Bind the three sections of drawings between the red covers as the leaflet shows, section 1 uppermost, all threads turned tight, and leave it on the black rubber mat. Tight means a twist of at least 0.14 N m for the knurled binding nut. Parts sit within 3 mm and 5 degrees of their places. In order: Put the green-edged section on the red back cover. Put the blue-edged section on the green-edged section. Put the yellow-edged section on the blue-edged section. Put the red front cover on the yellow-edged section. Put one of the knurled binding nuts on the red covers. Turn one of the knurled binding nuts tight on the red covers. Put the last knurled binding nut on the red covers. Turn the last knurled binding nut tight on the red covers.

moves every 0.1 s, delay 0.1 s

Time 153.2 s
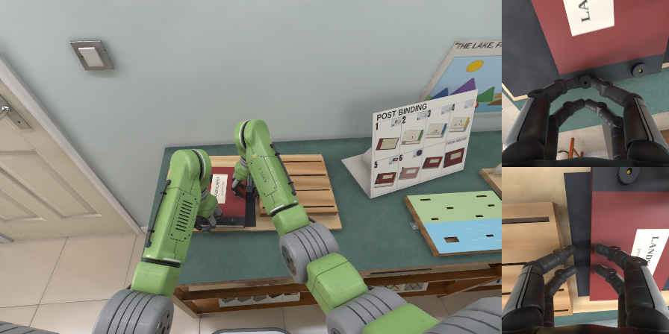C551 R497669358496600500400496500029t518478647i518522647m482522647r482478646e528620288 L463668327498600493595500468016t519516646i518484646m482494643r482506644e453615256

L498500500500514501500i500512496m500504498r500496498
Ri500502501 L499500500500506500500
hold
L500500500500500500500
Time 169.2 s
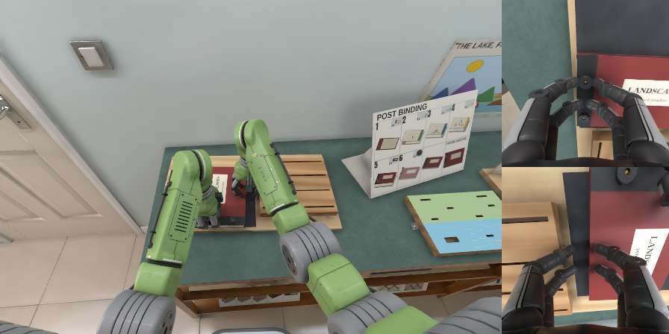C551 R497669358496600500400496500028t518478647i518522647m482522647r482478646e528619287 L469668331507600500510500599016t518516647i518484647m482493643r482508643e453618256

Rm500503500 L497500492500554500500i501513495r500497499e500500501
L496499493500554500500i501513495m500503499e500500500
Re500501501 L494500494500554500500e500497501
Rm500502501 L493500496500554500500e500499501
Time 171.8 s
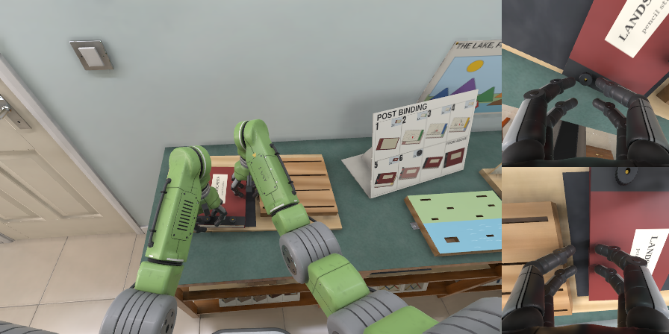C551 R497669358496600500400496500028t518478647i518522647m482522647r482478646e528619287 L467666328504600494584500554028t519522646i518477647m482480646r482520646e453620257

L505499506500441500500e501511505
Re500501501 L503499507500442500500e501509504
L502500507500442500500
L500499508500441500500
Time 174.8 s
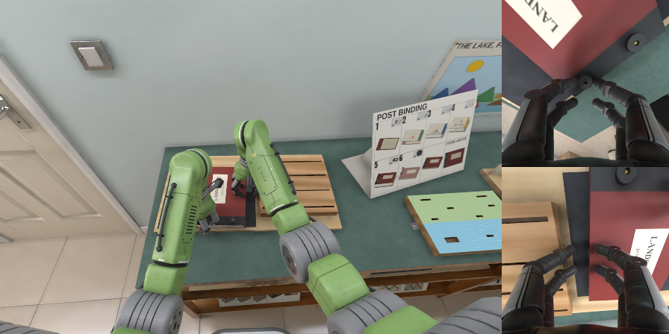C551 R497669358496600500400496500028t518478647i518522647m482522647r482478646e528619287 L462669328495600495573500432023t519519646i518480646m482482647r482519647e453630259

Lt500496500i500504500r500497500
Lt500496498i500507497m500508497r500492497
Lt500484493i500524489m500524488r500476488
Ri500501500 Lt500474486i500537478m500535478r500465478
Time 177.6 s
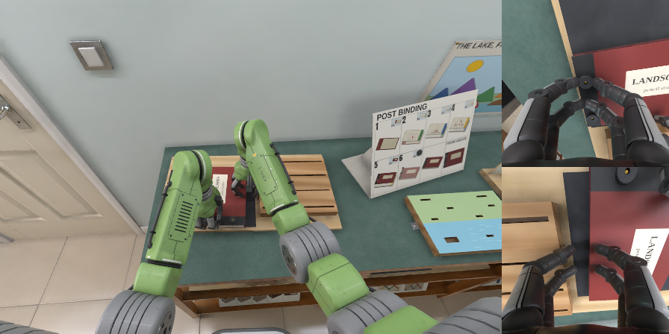C551 R497669358496600500400496500028t518478647i518522647m482522647r482478646e528619288 L469669330506600497540500592016t519516646i518484646m482494643r482506643e453617256

L495500493500555500500e500499501
L494500494500555500500t500490496i500515494m500506497r500493497e500500500
L493500496500554500500t500487495i500518493m500510496r500490496e500501501
L493500497500554500500t500485494i500521491m500513494r500487494e500500501
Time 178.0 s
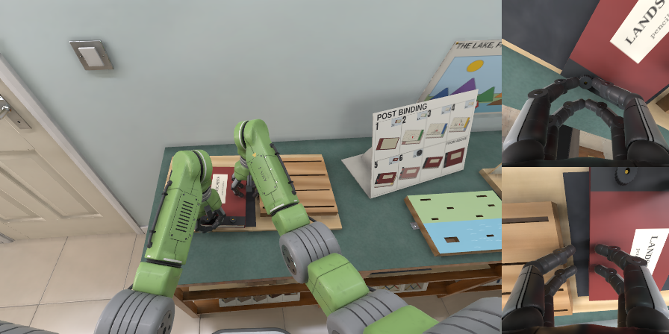C551 R497669358496600500400496500028t518478647i518522647m482522647r482478646e528619288 L467669327503600494591500542016t518516646i518484646m482494643r482506643e453616256

Re500501500 L493500499500551500500e500498501
Re500502500 L494500500500545500500t500486494i500520491m500511494r500489494e500495501
L495500500500535500500t500487495i500518492m500510495r500490495e500497501
L497500501500525500500t500488495i500517493m500509496r500491496e500501502
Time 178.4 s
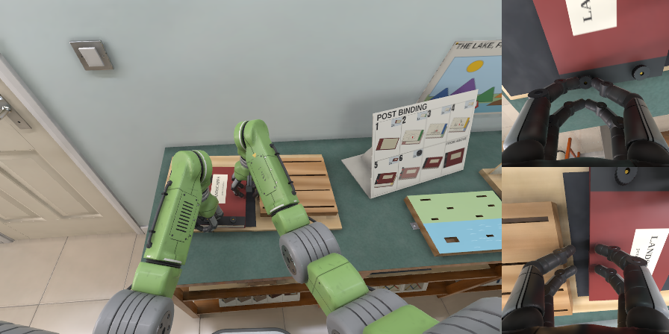C551 R497669358496600500400496500028t518478647i518522647m482522647r482478646e528620288 L464669327498600494594500467015t519516646i518484646m482494643r482506643e453615255

L498500500500514500500
L499499500500506500500t500489495m500508496r500492496
Ri500502500 Li500516494
hold
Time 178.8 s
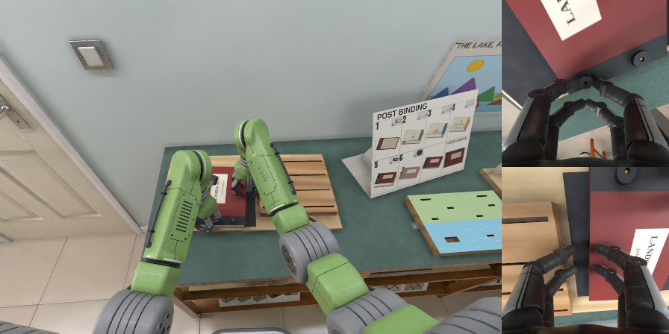C551 R497669358496600500400496500028t518478647i518522647m482522647r482478646e528619288 L463668327497600494589500454015t519516646i518484646m482494643r482506643e453615255

hold
Lt500487495i500517493m500510495r500490495
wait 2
L501499500
Ri500501501
hold
Ri500500501
Lt500491496i500513495m500507497r500493497
Lt500497499i500504499m500502499r500498499
Rm500502501 L500499500500501500500t500501500i500499500m500499500r500501500
L501499500500499500500t500501500i500499500m500499500r500501500
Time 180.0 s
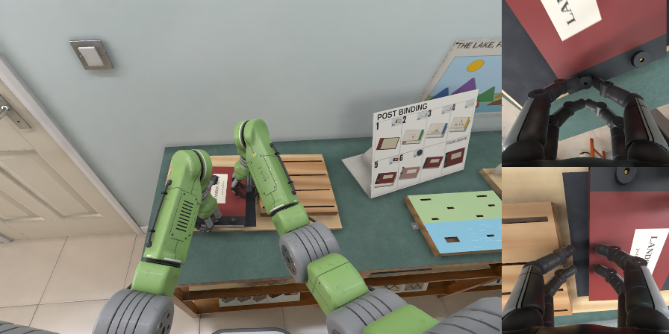C551 R497669358496600500400496500029t518478647i518522647m482522647r482478646e528619288 L463668327497600494589500455016t519516646i518484646m482494643r482506644e453615256

L501498499500495500500t500501500i500498500m500498500r500502500
L502496498500486500500t500502500i500498500m500498500r500502500
L504494498500475500500t500505500i500496500m500493501r500507501
L506494499500461500500m500489502r500511502
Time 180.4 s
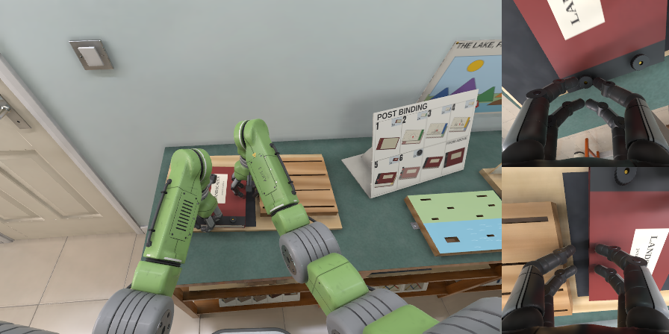C551 R497669358496600500400496500029t518478647i518523647m482522647r482478646e528619288 L464667327498600494593500464021t519519647i518481646m482492644r482508644e453615256

L508495499500449500500t500502500i500498500m500490502r500510502
L508497500500445500500m500492502r500507502
L508499502500444500500r500504501
L507499504500443500500r500503501
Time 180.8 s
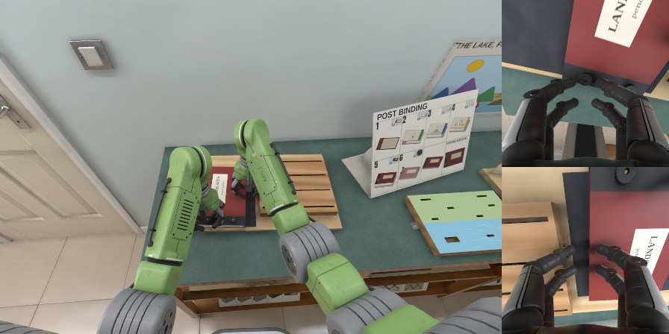C551 R497669358496600500400496500029t518478647i518522647m482522647r482478646e528619288 L467666327502600494594500533028t519522647i518478646m482481646r482519646e453619257

Ri500499500 L506500505500442500500
L504500507500443500500m500499500
L503500507500444500500e501509504
L501499507500443500500e500505502
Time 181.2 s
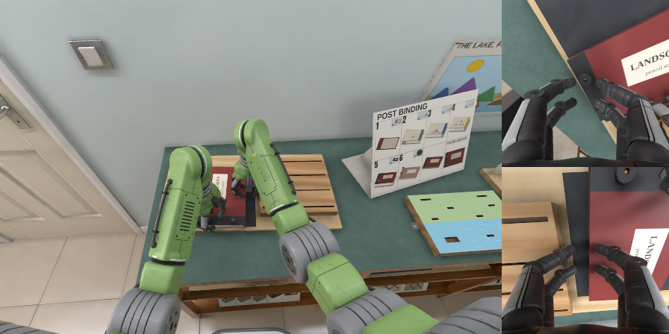C551 R497669358496600500400496500029t518478647i518522647m482522647r482478646e528619288 L469665330506600498536500593028t519522647i518478646m482479647r482522647e453625258

Re500497499 L500499507500442500500
L498500507500443500500
L496500507500443500500
Rm500503500 L494500505500443500500e500507503
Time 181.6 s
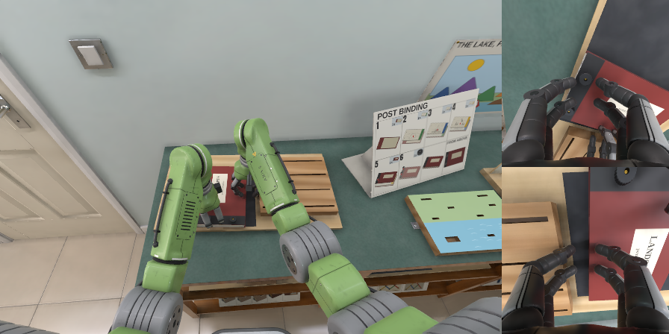C551 R497668358496600500400496500029t518478647i518522647m482522647r482478646e528618287 L469665334506600503451500587028t519522647i518478646m482478647r482522647e454628260

L493499504500443500500e500504501
Ri500499500 L493499502500443500500e500502501
L493499501500443500500e500499500
Rm500502501 L493499499500443500500e500497500
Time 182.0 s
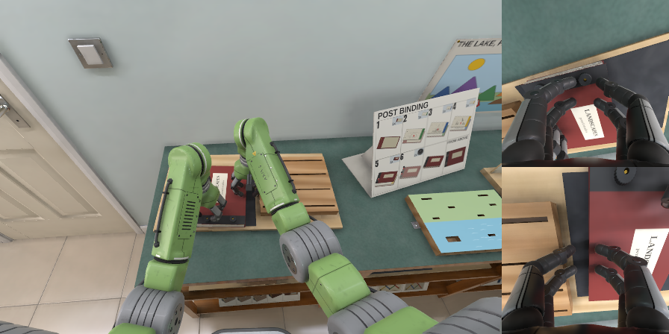C551 R497668358496600500400496500029t518478647i518522646m482523646r482478646e528618287 L466664336502600507402500519028t519522647i518478646m482478647r482522647e454629260

L492500497500443501500e500498500
Rm500501501 L493500495500443501500e500497500
L495499494500443500500
L496499493501443500500
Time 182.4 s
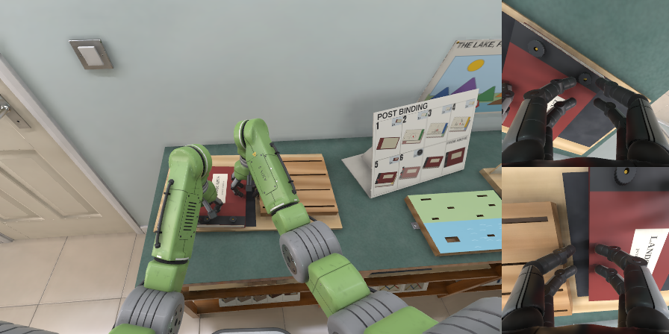C551 R497669358496600500400496500029t518478647i518522646m482523646r482478646e528618287 L462665335495600505422500437028t519522647i518478646m482478647r482522647e454629260

L497500492500443500500
L499501491500443500500
Rm500501501 L500502491500445500500
L502503492500451500500
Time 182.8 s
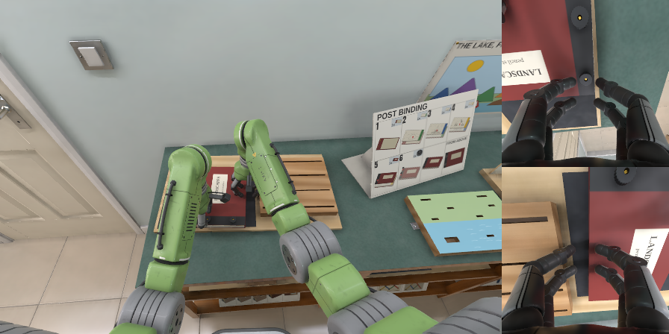C551 R497669358496600500400496500028t518478647i518522646m482523646r482478646e528618287 L461666331493600500498500400028t519522647i518478646m482478647r482522647e454631260

L502505494500459500500
L502505495500470500500
L502504497500481500500
Rm500500501 L502502498500491500500
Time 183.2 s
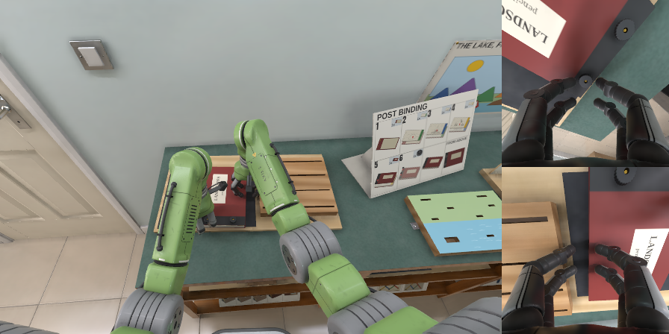C551 R497669358496600500400496500028t518478647i518522647m482522647r482478646e528618287 L461668329494600496557500418028t519522647i518478646m482478647r482522647e453630259

hold
hold
L500500500500500500500
hold
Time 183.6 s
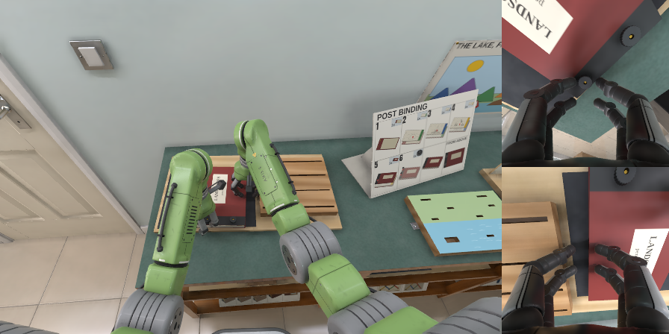C551 R497669358496600500400496500028t518478647i518522647m482522647r482478646e528618287 L462668328495600495564500423028t519522647i518478646m482478647r482522647e453630259

Lt500497500i500502500m500503500r500497500
Lt500495500i500504500m500505500r500494500
Lt500495500i500504500m500505500
Lt500495500i500504500m500505500r500494500
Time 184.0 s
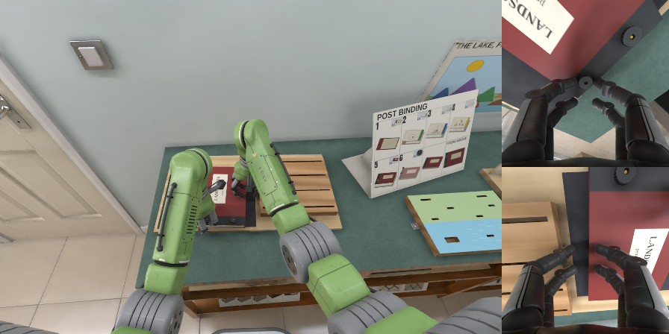C551 R497669358496600500400496500028t518478647i518522647m482522647r482478646e528618287 L462668329495600495564500423021t519518647i518481646m482482647r482517647e453630259

Lt499500500i500504500m500505500r500494500
Li500499500m500505500r500494500
Lt500501500m500505500r500494500
Li500499500m500505500r500494500
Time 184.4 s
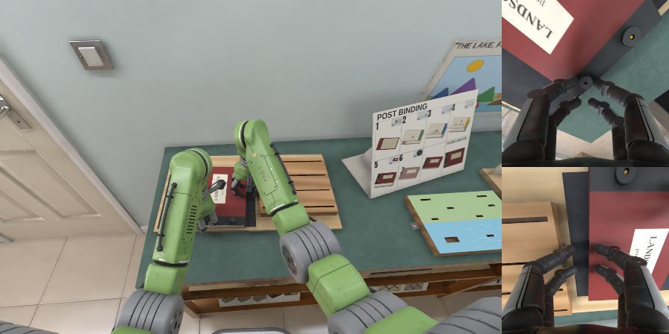C551 R497669358496600500400496500028t518478647i518522647m482522647r482478646e528618287 L462668329495600496564500423020t518518647i518482646m482487647r482511647e453630259

Lm500505500r500494500
Lm500505500
Ri500501500 Lm500505500
Lt500487495i500518493m500517491r500482490
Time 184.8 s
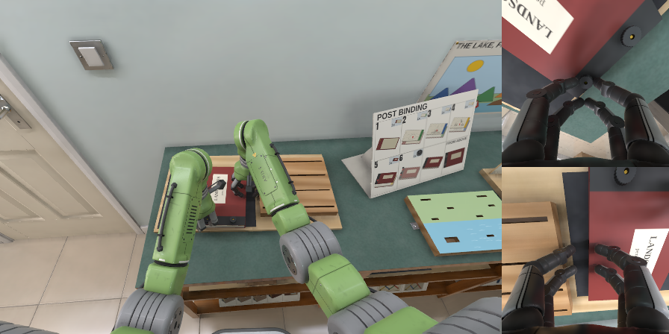C551 R497669358496600500400496500028t518478647i518522647m482522647r482478646e528618287 L462668329495600495564500423021t519518647i518482646m482492647r482506647e453630259

Rm500499500 Lt500474488i500534482m500533478r500466477
Rm500499500 Lt500466480i500544470m500542465r500456463
Rm500499500 Lt500468481r500457464
R502505498m500499500 Li500543471
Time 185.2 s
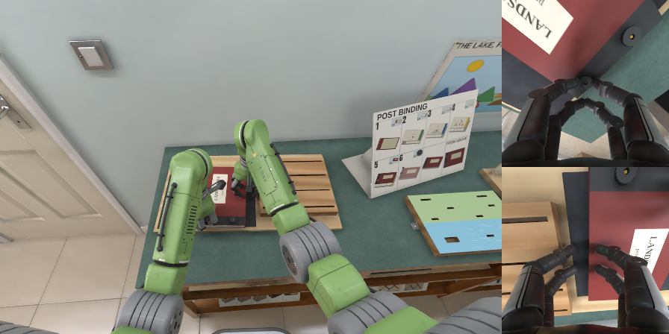C551 R497669358496600500400496500028t518478647i518522646m482522647r482478646e528618287 L462669328495600495564500423014t519515646i518485645m482495645r482504646e453630259

R502507498m500499500 L500498500500503500500m500541467
R503509498m500500501 L499498501500512500500
R503511498i500501501e500503500 L498499503500523500500e500494499
R503512498 L498499505500538500500
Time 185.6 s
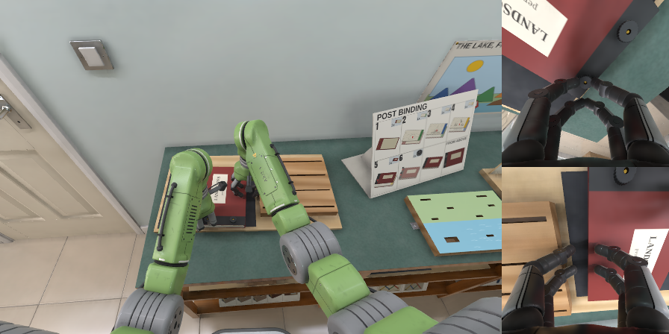C551 R497670358495600500400495500028t518478647i518521646m482521646r482478646e528619288 L461669329494600496553499415014t519514645i518485645m482495645r482504646e453630260

R503513498 L499499507501551500500
R504514498i500502502 L500499508501556500500
Rm500502502 L501499509500557500500
Ri500503503m500503502 L503499508499557500500
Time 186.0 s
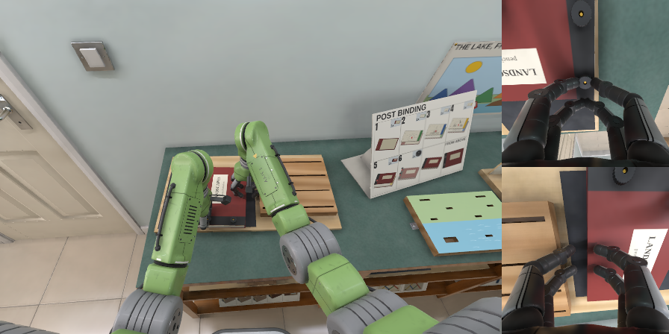C551 R496670359494600501400494499027t518478647i518520645m482520645r482478646e529620288 L461669333493600502481500402014t519514645i518484645m482495645r482504646e453629259

L505499507500557500500
Ri500504503m500504503 L507499506500557500500
R504513498 L508499505500557500500
Ri500505503m500504503 L508499503499557499500
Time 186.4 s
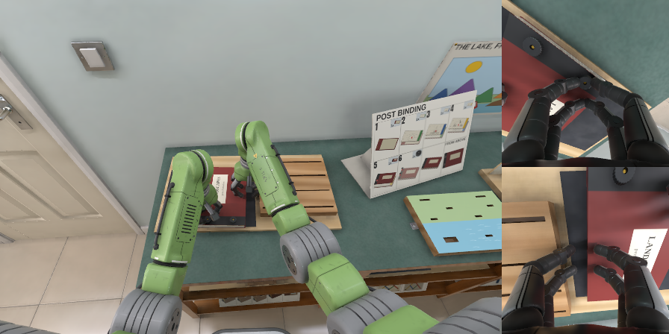C551 R496670359494600500400494500027t518478647i518520645m482520645r482478646e529620288 L463669336496600506413500451014t519514645i518484645m482495645r482504646e453627259

Ri500505504 L509499502499556499500
Rm500505503 L509499500500556500500
Ri500506504 L509499498500555500500
Rm500506503 L507499497500547500500
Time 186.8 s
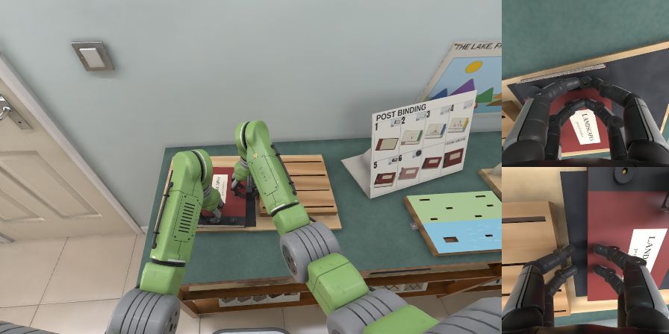C551 R496670359494600500400494499027t518478647i518520646m482520646r482478646e528619289 L467669336502600507406500533014t519514645i518485645m482495645r482504646e453624259

L506499497500537500500
Ri500507503m500506503 L504499498500526500500
L503499498499518500500
Rm500507503 L502499499499509500500
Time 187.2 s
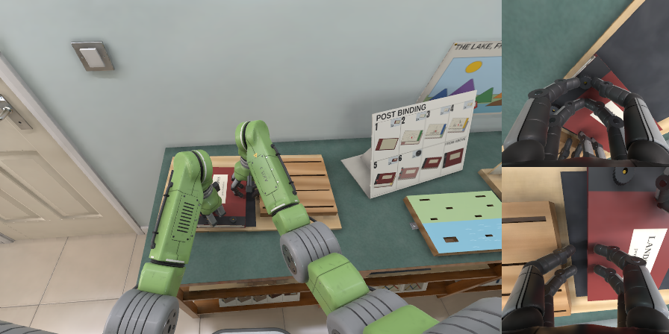C551 R496670359494600500400494500027t518478647i518521646m482521646r482478646e529619289 L469669335505600505434499575014t519514645i518485645m482495645r482504646e453622258

Ri500508503
L501499500500500500500
hold
Rm500507503 L501499500500501500500
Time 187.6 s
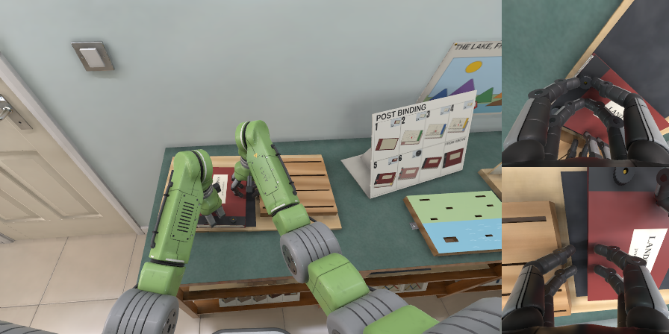C551 R496670359494600500400494499027t518478647i518521646m482521646r482478646e529619289 L469669335505600505438500579014t519515645i518485645m482495645r482504646e453622258

Ri500508503 L502499499500510500500
Rm500508503 L502499497499520500500
Ri500509503 L502499496499525500500
L502499496500525500500
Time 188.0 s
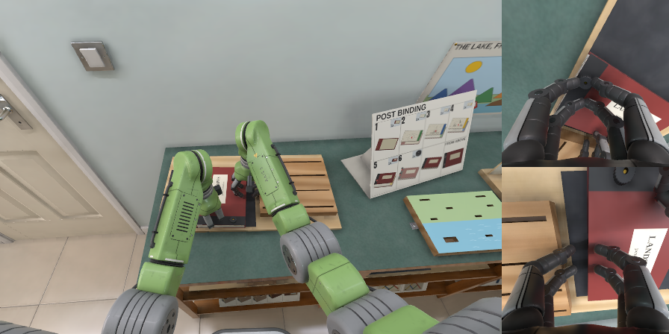C551 R496670359494600500400494499028t518478647i518521646m482521647r482478646e529619288 L469669334506600503456500590014t519515645i518485645m482495645r482504646e453621258

L502499496500525500500
L501499496499524500500
L501499498499515500500
Le499490498
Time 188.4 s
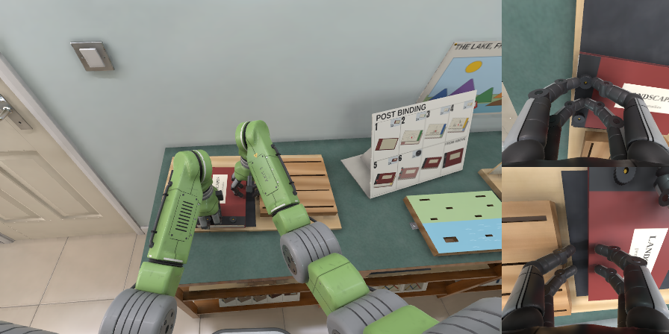C551 R496670359494600500400494499028t518478647i518522646m482522647r482478646e528619288 L470669333507600501490500600013t519515645i518485645m482495645r482504646e453619258

Ri500509503 Li501543470e499491497
hold
hold
Rm500507502 L500499498500513500500
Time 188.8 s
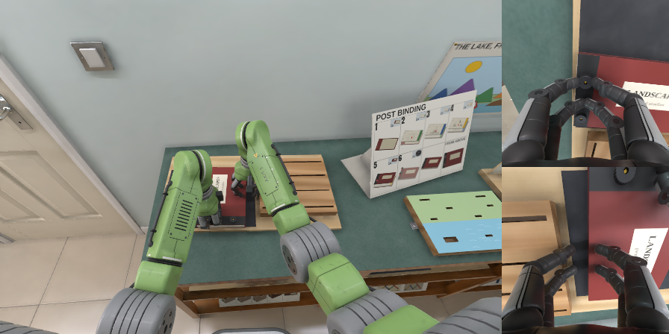C551 R496670359494600500400494499028t518478647i518522646m482522647r482478646e528619288 L470669333507600500492500600013t519515645i518485645m482495645r482504646e453617257

L500499496500527500500
L500499495500532501500t499470482i501543470e500499499
L499499495500530501500i501543470e500501499
L499499497500518500500i501543470
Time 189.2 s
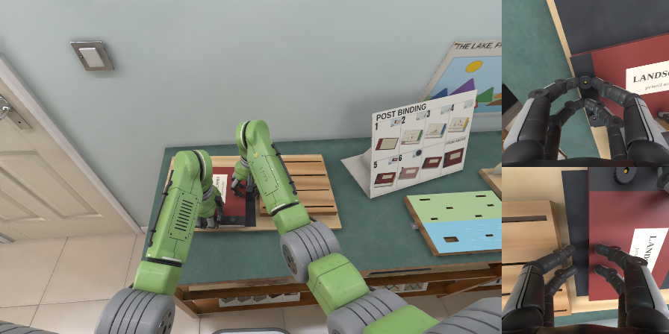C551 R496670359494600500400494499029t518478647i518522646m482523646r482478646e528619289 L470669331506600498530500595013t519515645i518485645m482495645r482504646e453616257

Li502543470
L500499500500501500500i502543470
Ri500508504 Li502543470
Rm500506503 L500499500500502500500i502543470
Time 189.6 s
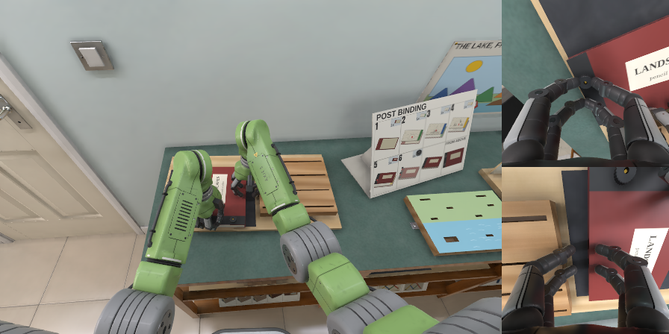C551 R497670359494600500400494499029t518478647i518522646m482523646r482478646e528619289 L469669330507600498540500592013t520515645i518485645m482495645r482504646e453616257

L499499498500512500500i502543470
L498499497500522500500i502543470e500500501
L498499497500527501500i502543470
Rm500506502 L498499497500527501500i502543470
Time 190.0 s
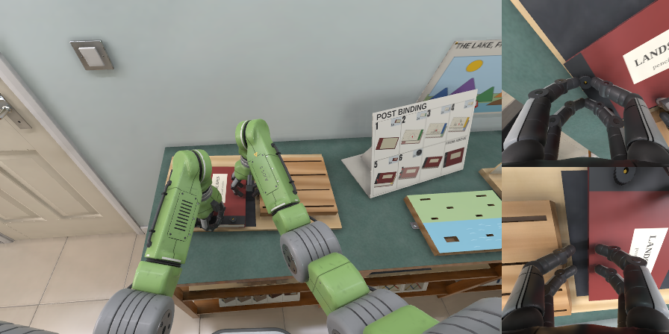C551 R496669359494600500400494500028t518478647i518522647m482522647r482478646e528619289 L469668329505600496564500577013t520515645i518485645m482495645r482504646e453615257

Re499503498 L498499498500517500500i502543470e500500501
Li502543470
L500499500500501500500i502543470
Li502543470
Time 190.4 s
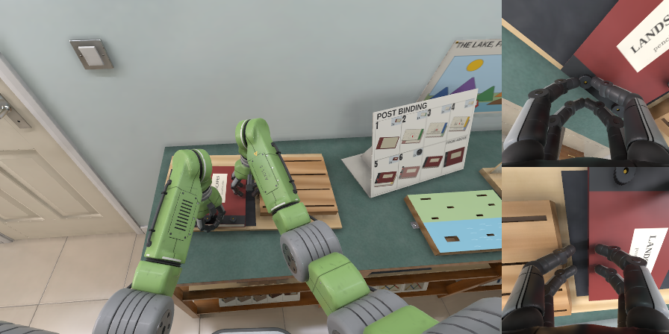C551 R496669359494600500400494500028t518478647i518522647m482522647r482478646e528618289 L468668329505600495575500567014t520515645i518485645m482495645r482504646e453615257

Rt500497500i500512503m500508502r500497500 Lt498476488i502535480m500533477r500466476
Rt500492500i500519502m500515501r500492500 Lt499492497i501513495m500513494r500487494
Rt500487500i500527501m500523501r500487500 L500499500500499500500t500501500i500500501m500499500r500501500
Rt500488500i500531500m500527500r500487500 L500499501500498500500t500501500i500499500
Rt500491500i500531500m500526500r500489500 L500500501t500501499i500499499m500499499r500501499
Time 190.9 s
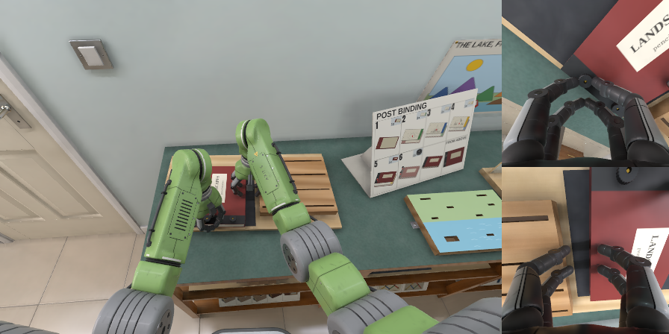C551 R497669359494600500400494500043t518470646i518529646m482530646r482472646e528619289 L468668329505600495574500567017t520517646i518483647m482493646r482506647e452615257

Rt500491501i500526500m500521500r500488501 L500501501500499500500t500502499i500499499m500499499r500501499
R503511497t500491501r500488501 L500499500500498500500t500506500i500495500m500494500r500506500
R504503497t500491500i500508500m500506500r500488501 L501490500t499513501i500488500m500483501r500517500
R505491497t500494500i500506499m500505500r500492501 L500480499t499516501i500484500m500478501r500524500
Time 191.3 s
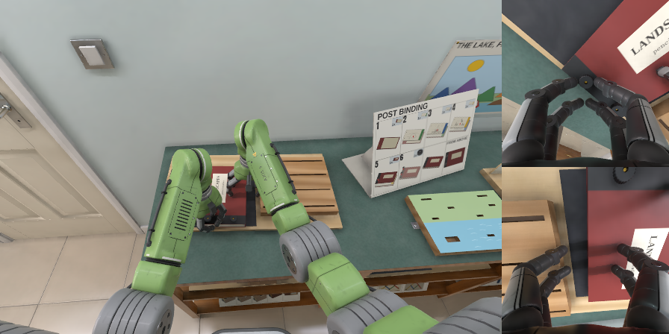C551 R497669359495600500400495500075t518466646i518557646m482550646r482468646e529619288 L469667328505600495572499569026t520521646i518479646m482489646r482510646e453615256

R509474495t500503500i500486501m500488501r500505500 L493471494500501501500t499518500i500482500m500477500r500525500e499494500
R514461492t500515497i500469499m500470498r500522495e502491500 L486464489500502501500t499511500i500488500m500484500e497493497
R520462488t500528492i500452493m500454491r500539487e502498501 L482464486t500504500i500495500e496489496
R524469486t500492501i500494500m500498500r500490501e504501500 L480470487499502500500t500498500e496491496
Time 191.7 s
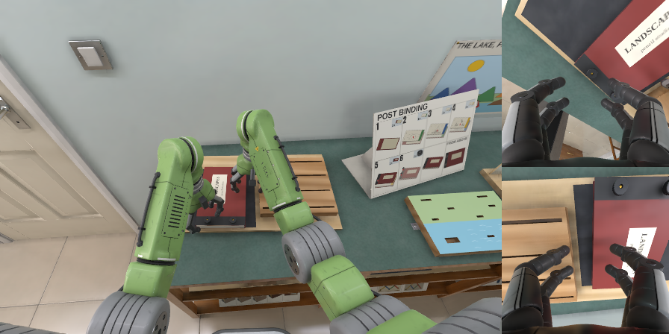C551 R500658356496600500400496500047t518474645i518537646m482533646r482478644e529617286 L464654325505600496573499568062t518540646i518461646m482465646r482536646e452613254

R521477488r500477505e505501500 L487483493e498496500
R515485492t500481504i500516503
R508493496
R504498498
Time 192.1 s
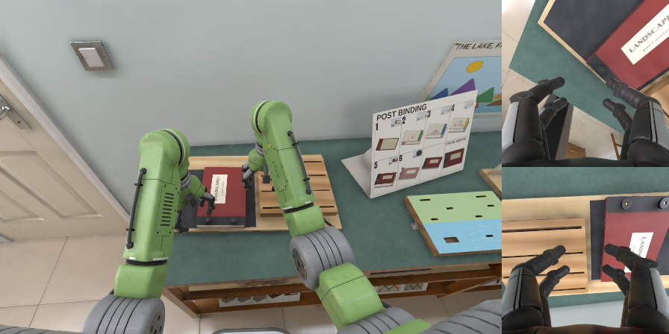C551 R508650352496600500400496500058t518462647i518537647m482536647r482464646e533617284 L460649323505600495574500567060t519538646i518461646m482463646r482537646e451611253

hold
L500499498
hold
R500499499
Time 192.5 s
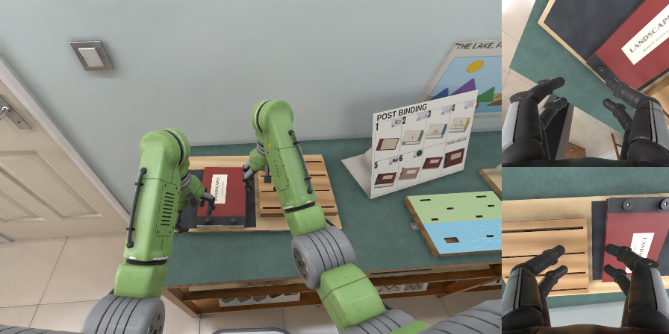C551 R509650352496600499400496500060t518462647i518537647m482538647r482462646e533616284 L460649323505600495574500567060t519538646i518461646m482463646r482537646e451611253

hold
hold
hold
hold
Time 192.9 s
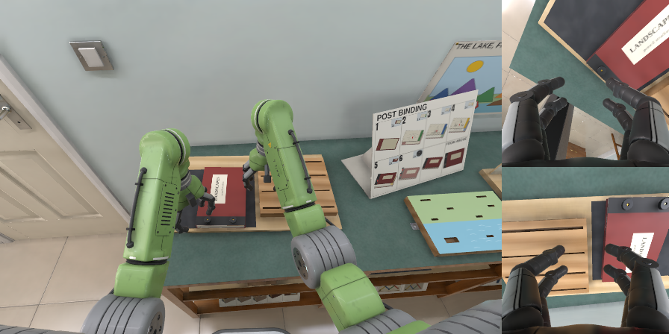C551 R509650352496600499400496500060t518462647i518537647m482538647r482462646e533616284 L460649323505600495574500567060t519538646i518461646m482463646r482537646e451611253

hold
hold
hold
hold
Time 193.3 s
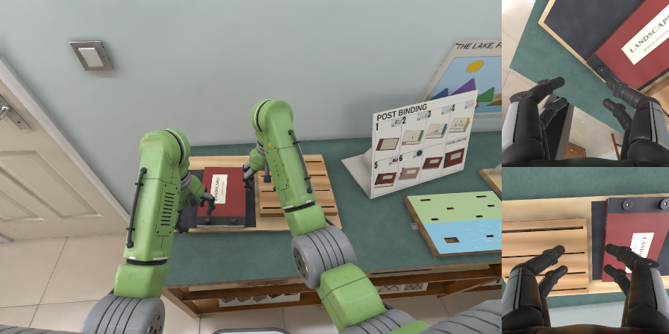C551 R509650352496600499400496500060t518462647i518537647m482538647r482462646e533616284 L460649323505600495574500567060t519538646i518461646m482463646r482537646e451611253

done
